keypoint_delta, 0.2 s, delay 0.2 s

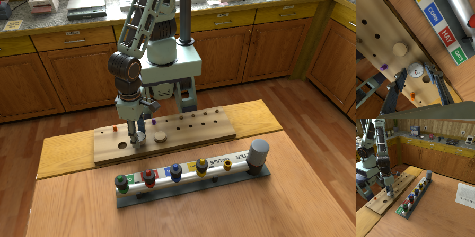R -149 638 552, 0 100 0, -18 0 -98, 59. Base. Camera 694, -1 71 70, 100 2 0

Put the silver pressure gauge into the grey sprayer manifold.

R500500500498500486502500514
